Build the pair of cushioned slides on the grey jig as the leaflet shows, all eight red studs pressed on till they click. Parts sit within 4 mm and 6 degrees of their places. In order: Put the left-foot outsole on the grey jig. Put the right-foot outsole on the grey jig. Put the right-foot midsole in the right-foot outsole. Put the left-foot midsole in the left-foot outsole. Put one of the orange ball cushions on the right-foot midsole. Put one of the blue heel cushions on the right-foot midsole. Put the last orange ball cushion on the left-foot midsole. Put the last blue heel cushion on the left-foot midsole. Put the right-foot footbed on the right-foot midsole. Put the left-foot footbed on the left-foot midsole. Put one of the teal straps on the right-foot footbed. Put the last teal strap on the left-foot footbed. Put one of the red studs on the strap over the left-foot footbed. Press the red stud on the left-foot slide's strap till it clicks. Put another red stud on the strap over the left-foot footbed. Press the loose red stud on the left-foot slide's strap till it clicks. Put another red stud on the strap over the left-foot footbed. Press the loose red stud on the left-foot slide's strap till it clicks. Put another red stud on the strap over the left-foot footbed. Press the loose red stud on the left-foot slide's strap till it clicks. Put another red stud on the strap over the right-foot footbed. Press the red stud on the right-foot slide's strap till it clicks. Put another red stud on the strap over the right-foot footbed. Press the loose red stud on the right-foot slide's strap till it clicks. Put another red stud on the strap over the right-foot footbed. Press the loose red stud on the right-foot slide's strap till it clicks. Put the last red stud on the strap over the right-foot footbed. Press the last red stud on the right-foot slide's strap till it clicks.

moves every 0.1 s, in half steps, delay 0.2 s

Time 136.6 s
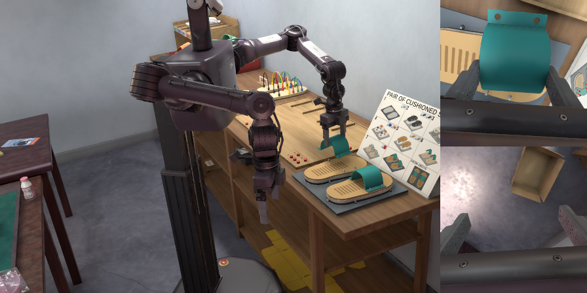C525 R513677515500600500534500594110e444585536 L593711670500600501590500543076e569616731

L504526494498504498500
L500510504
L498500504500500500500
hold
hold
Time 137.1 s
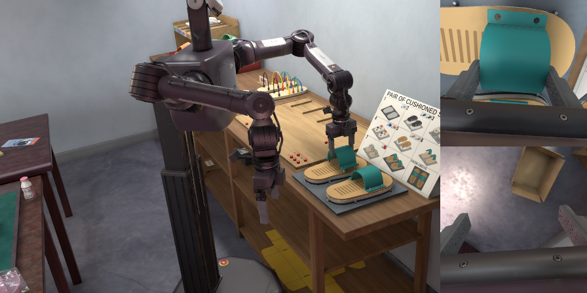C525 R513677516500600500534500594110e444585536 L595717663500600500594500534076e570618726

hold
L500498502
L502498504
L504498504
hold
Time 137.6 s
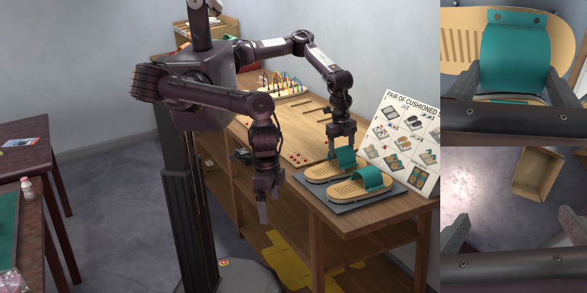C525 R513677515500600500534500594110e444585536 L595717662500600500594500534076e570618726

hold
L498502504
L498506504498500500500
L498508504
L500508504
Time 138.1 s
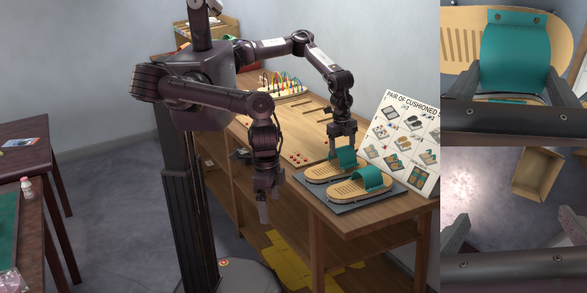C525 R513677515500600500534500594110e444585536 L596717663500600500594500534076e570619726

L500514502
L498518502
L498518504
hold
hold
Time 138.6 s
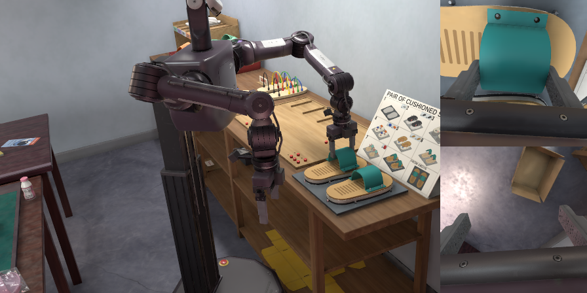C525 R512677515500600500534500594110e444585536 L596720663500600499594500534076e570621726

hold
L498498502500500498514
hold
hold
hold
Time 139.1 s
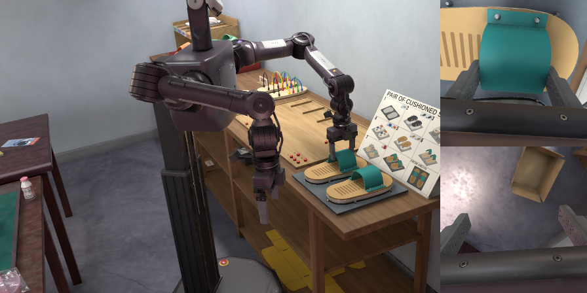C525 R513677515500600500534500594110e444585536 L596721663500600500594500534076e570621725

hold
hold
L498474502
L496454506500502500460
L479454525500510502460e493472526
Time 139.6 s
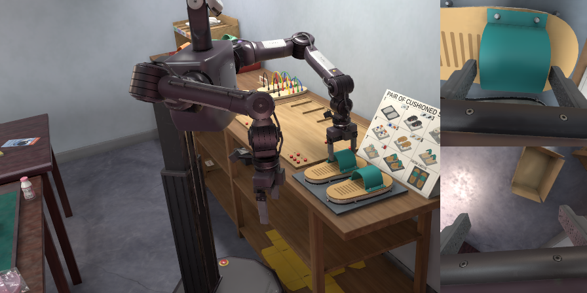C525 R513677515500600500534500594110e444585536 L596719663501600500594499534090e570620726

L457468545500518502460e486474548
Re506504498 L436486570500528500500
L421502587500538500460
L415518593500540500460e453504588
L419528589500538500471e450506578
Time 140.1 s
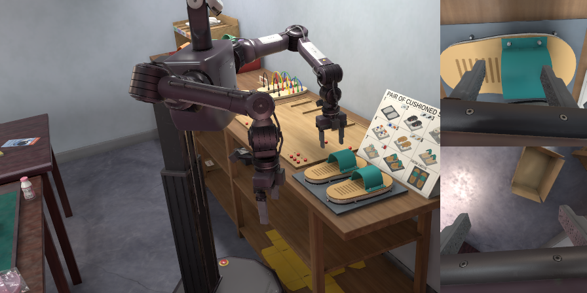C525 R513677515500600500534500594110e444586536 L581713679500600500600500510050e563616743

L425550582500536502500e452518568
L434564570500532502500
L459564543500520500500
L481556521500508500500
L494532506
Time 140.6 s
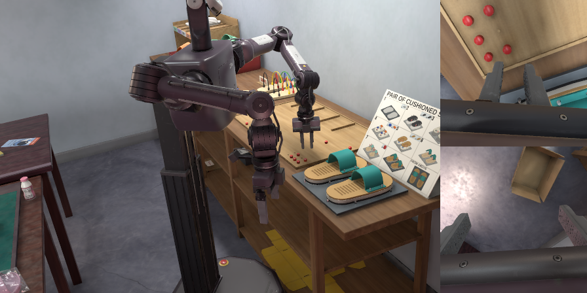C525 R513677516500600500534500594110e444586535 L565726696500600500599500483025e551620759

L498510502
hold
hold
L498514502
L498530502502500500500
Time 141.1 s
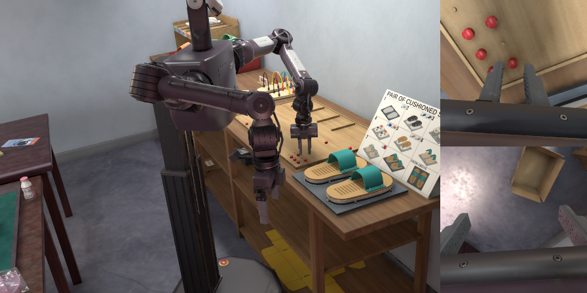C525 R513677515500600500534500594110e444585535 L564731697500600500598500483025e552622759

L498534502
L500530502
L498516500
L498504502
hold
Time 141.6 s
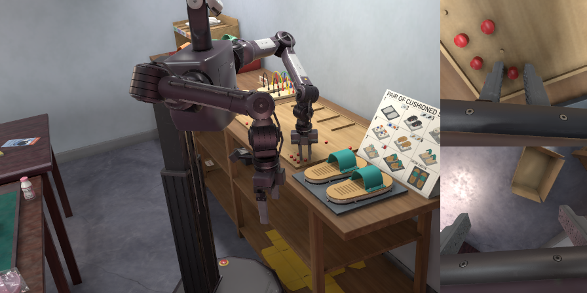C525 R513677515500600500534500594110e444585535 L564738697500600501598501483025e554625756

L498498502500500500483
hold
hold
L500500500
hold
hold
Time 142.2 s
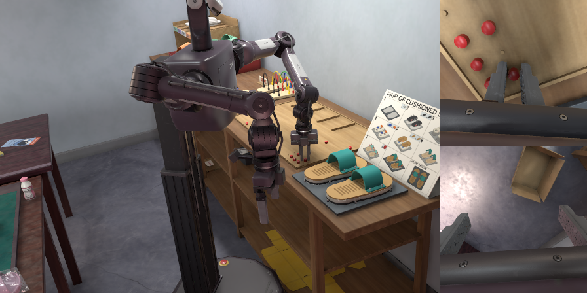C525 R513677515500600500534500594110e444585535 L564738697499600501598501483013e554625756

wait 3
L500470500
L504442494498496498500e494472508
L521428477500482498500e508472496
L541426455500468500500e527476469
L560444434500454502500
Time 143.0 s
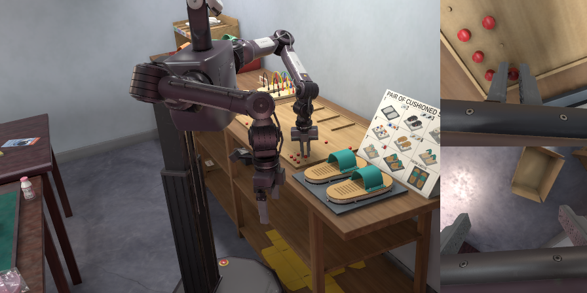C525 R513677515500600500534500594110e444586536 L566730696501600500599499486013e553621757

L572466424500448500500
L566492428500452500500
L550512444498462500500
L527528471498478498500
L508532494498492498500
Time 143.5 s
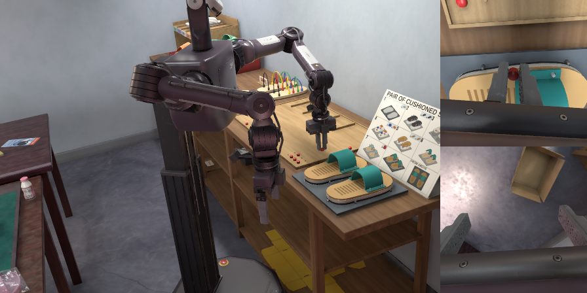C525 R513678515500600500534500594110e444586536 L582720677500600500596500528013e565620740

L498522502
hold
hold
hold
L500502504502500500500
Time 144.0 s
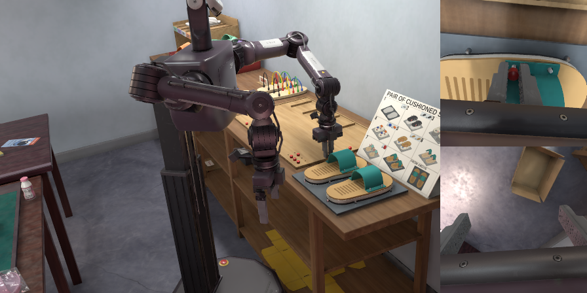C525 R513677515500600500534500594110e444586536 L585726675500600499594500534013e566622738

L498506506
L498512504
L498516502
L498510502
hold
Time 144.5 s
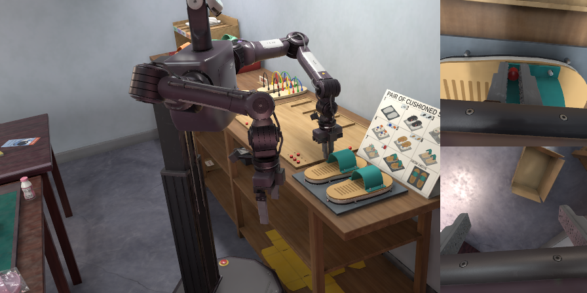C525 R513677515500600500534500594110e444586536 L585728675500600500594500534013e566623737

hold
L498500502500500500511
hold
hold
hold
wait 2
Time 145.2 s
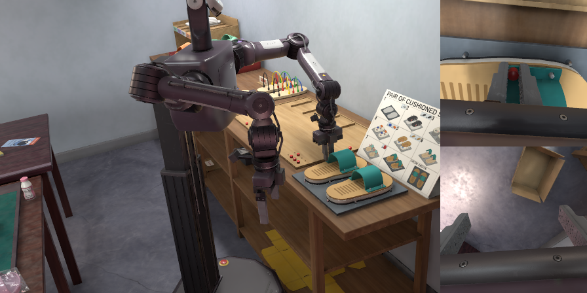C525 R513677515500600500534500594110e444586536 L585729675500600500594500534024e566624737

L498492502
L498480500e502484498
L490478496e504486492
L480488491
L478504493
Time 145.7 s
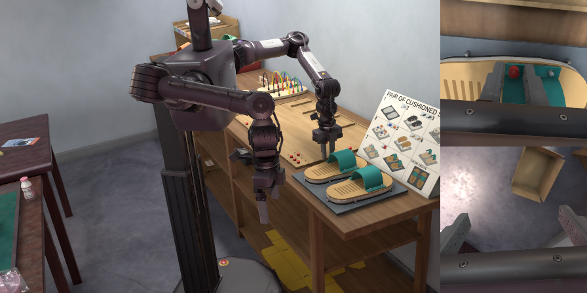C525 R513677515500600500534500594110e444585535 L584726674500600500594500534024e566621737

L486514500
L492522506
L492530510
L490536512
L490536512
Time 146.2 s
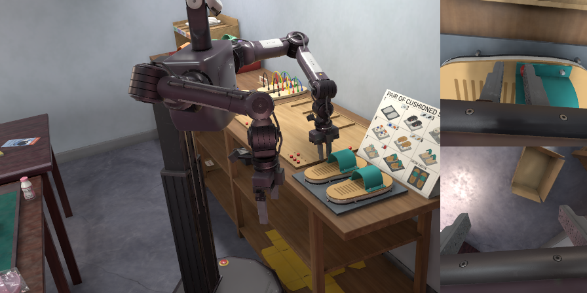C525 R512677515500600500534500594110e444585535 L581727673502600500594498534024e566623737

L490536512502500508500
hold
hold
L494514508
L496492506
